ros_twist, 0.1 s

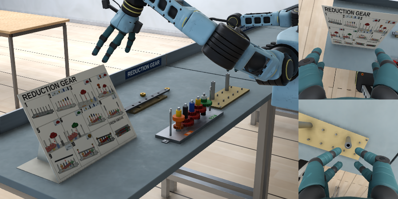R 512 -462 128, 0 1 -100, 34 -94 -1, 28, tips 19 -22 131, 19 22 131, -19 22 131, -19 -22 131. L 487 464 402, 47 6 -88, 13 -99 0, 112, tips 19 66 131, 19 -66 131, -19 -66 131, -19 66 131. Base. Camera -375 1531 733, 53 -78 -34, -83 -56 0

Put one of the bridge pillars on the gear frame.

right_twist: {linear: {x: 0.002, y: -0.005, z: -0.085}, angular: {x: 0.00, y: 0.00, z: 0.00}}
right_gripper: {position: 0.029}
right_thumb: {thumb_x: 0.000, thumb_y: 0.000, thumb_z: 0.000}
right_index: {index_x: 0.000, index_y: 0.000, index_z: 0.000}
right_middle: {middle_x: 0.000, middle_y: 0.000, middle_z: 0.000}
right_ring: {ring_x: 0.000, ring_y: 0.000, ring_z: 0.000}
left_twist: {linear: {x: 0.000, y: 0.000, z: 0.000}, angular: {x: 0.00, y: 0.00, z: 0.00}}
left_gripper: {position: 0.112}
left_thumb: {thumb_x: 0.000, thumb_y: 0.000, thumb_z: 0.000}
left_index: {index_x: 0.000, index_y: 0.000, index_z: 0.000}
left_middle: {middle_x: 0.000, middle_y: 0.000, middle_z: 0.000}
left_ring: {ring_x: 0.000, ring_y: 0.000, ring_z: 0.000}
cmd_vel: {linear: {x: 0.000, y: 0.000}, angular: {z: 0.00}}
